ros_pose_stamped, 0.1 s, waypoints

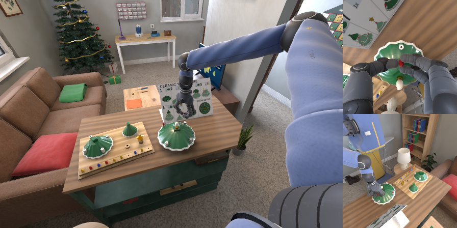R 767 -388 160, -1 1 -100, -85 -53 1, 1, tips 0 -14 158, 15 10 160, -15 10 160. Camera 135 -42 783, 70 -29 -65, -38 -92 0
pose: {position: {x: 0.7674, y: -0.3879, z: 0.1599}, orientation: {x: 0.875, y: -0.483, z: -0.005, w: 0.000}}
gripper: {position: 0.0009}
thumb: {thumb_x: 0.0000, thumb_y: -0.0136, thumb_z: 0.1582}
index: {index_x: 0.0152, index_y: 0.0099, index_z: 0.1596}
middle: {middle_x: -0.0152, middle_y: 0.0099, middle_z: 0.1595}

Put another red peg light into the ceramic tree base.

pose: {position: {x: 0.7695, y: -0.3932, z: 0.1339}, orientation: {x: 0.877, y: -0.481, z: -0.003, w: 0.001}}
gripper: {position: 0.0004}
thumb: {thumb_x: 0.0000, thumb_y: -0.0115, thumb_z: 0.1567}
index: {index_x: 0.0152, index_y: 0.0080, index_z: 0.1587}
middle: {middle_x: -0.0152, middle_y: 0.0080, middle_z: 0.1586}
